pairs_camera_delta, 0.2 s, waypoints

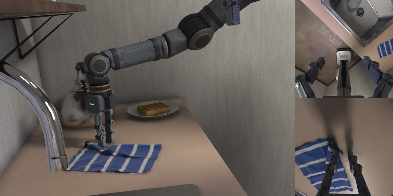R -127 123 1010, 8 97 24, 52 -25 82, 26. L 172 -102 454, 9 96 26, -76 -11 64, 106. Camera 394, -8 -96 -26

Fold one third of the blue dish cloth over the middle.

R: position x=+0 y=-1 z=+1 rotation rx=+0.1 ry=+0.0 rz=+0.0 grip=+1 | L: position x=+0 y=+0 z=+0 rotation rx=+0.0 ry=+0.0 rz=+0.1
